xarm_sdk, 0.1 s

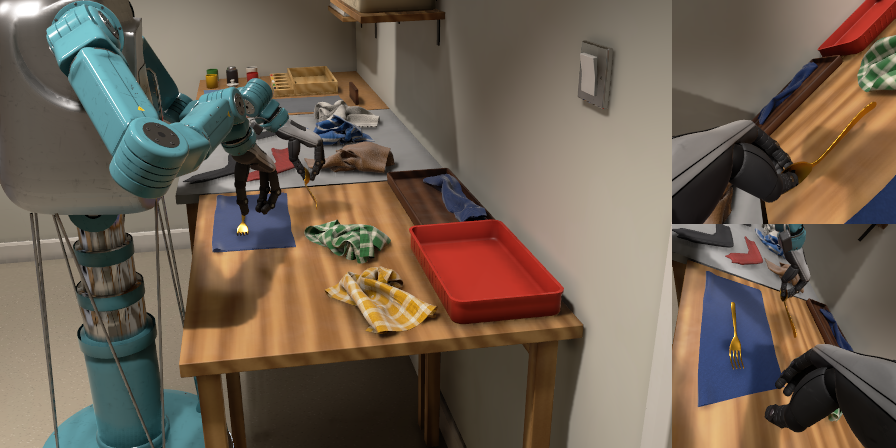R 319 -186 99, -15 -11 -98, 79 58 -19, 26, tips 15 27 125, 21 67 126, 4 67 125. L 476 97 63, 7 -1 -100, -99 12 -7, 0, tips 16 -38 123, 20 -52 124, 4 -49 124. Base. Camera 225 -1583 603, 17 92 -37, 98 -19 -3
right.set_servo_cartesian([318.7, -186.5, 98.9, -169.2, 0.0, 126.4])
right.set_gripper_position(226)
right.move_thumb(15.5, 26.7, 124.7)
right.move_index(21.1, 67.2, 125.8)
right.move_middle(3.7, 67.1, 125.0)
left.set_servo_cartesian([475.7, 96.6, 62.8, -176.1, -0.1, -96.7])
left.set_gripper_position(0)
left.move_thumb(15.6, -38.1, 123.0)
left.move_index(20.4, -51.6, 124.5)
left.move_middle(3.8, -49.1, 124.4)
base.move(0.0, 0.0, 0.0)

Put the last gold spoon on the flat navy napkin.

right.set_servo_cartesian([318.7, -186.5, 99.0, -169.2, 0.0, 126.4])
right.set_gripper_position(229)
right.move_thumb(15.6, 25.8, 124.4)
right.move_index(21.1, 67.5, 125.7)
right.move_middle(3.8, 67.2, 124.9)
left.set_servo_cartesian([456.6, 96.6, 62.7, -176.3, -0.1, -96.5])
left.move_thumb(15.8, -56.2, 115.1)
left.move_index(19.7, -38.0, 118.3)
left.move_middle(4.5, -42.9, 121.2)
base.move(0.0, -0.1, 0.0)
